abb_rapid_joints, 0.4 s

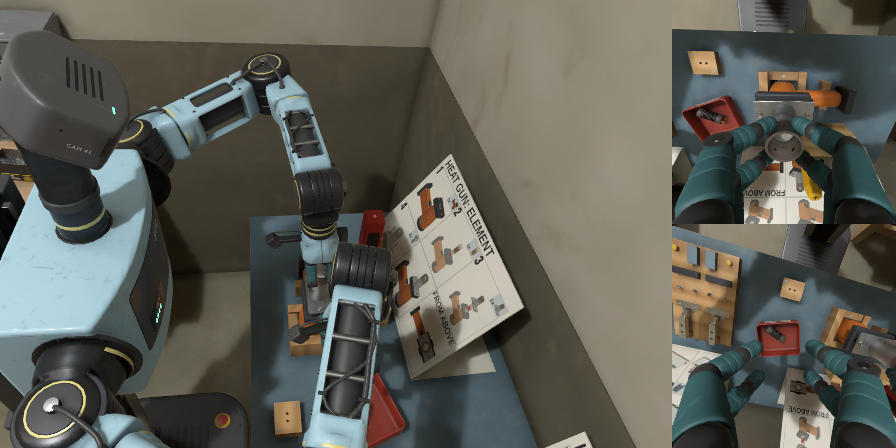R joints 93 40 -76 113 98 -104 -31, 407 -113 259, 1 0 -100, -27 96 0, 43, tips 19 -30 131, 19 30 131, -19 30 131, -19 -30 131. L joints 105 36 -94 119 98 -88 -6, 389 79 216, 7 1 -100, -2 100 1, 14, tips 19 15 130, 19 -15 130, -19 -15 130, -19 15 130. Torso joints 735. Base. Camera 291 -455 946, 14 66 -73, 99 -12 9
T_ROB_R: MoveAbsJ [93.4,39.8,-75.9,113.3,98.3,-103.7,-30.6], vmax, fine, tool0;
T_ROB_R: g_MoveTo 43.4;
T_ROB_R: Set_thumb [18.6,-29.6,130.6];
T_ROB_R: Set_index [18.6,30.0,131.0];
T_ROB_R: Set_middle [-18.6,29.6,130.9];
T_ROB_R: Set_ring [-18.6,-29.7,131.0];
T_ROB_L: MoveAbsJ [104.6,36.0,-94.4,119.0,97.9,-88.0,-6.1], vmax, fine, tool0;
T_ROB_L: g_MoveTo 14.1;
T_ROB_L: Set_thumb [18.8,15.4,130.1];
T_ROB_L: Set_index [18.6,-14.9,129.8];
T_ROB_L: Set_middle [-18.6,-14.5,130.0];
T_ROB_L: Set_ring [-18.6,15.0,130.3];
Set_torso [735.3];
Set_base [0.0,0.0,0.0];

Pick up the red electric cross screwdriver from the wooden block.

T_ROB_R: g_MoveTo 43.7;
T_ROB_R: Set_thumb [18.6,-29.8,130.7];
T_ROB_R: Set_index [18.6,30.3,131.0];
T_ROB_R: Set_middle [-18.6,29.2,131.1];
T_ROB_R: Set_ring [-18.6,-29.3,130.6];
T_ROB_L: MoveAbsJ [104.0,36.0,-94.7,119.2,97.5,-87.5,-6.2], vmax, fine, tool0;
T_ROB_L: g_MoveTo 0.0;
T_ROB_L: Set_thumb [18.4,6.1,126.8];
T_ROB_L: Set_index [19.6,0.2,122.8];
T_ROB_L: Set_middle [-17.6,0.7,123.8];
T_ROB_L: Set_ring [-17.6,-1.0,123.3];
Set_base [-0.1,-0.1,0.0];
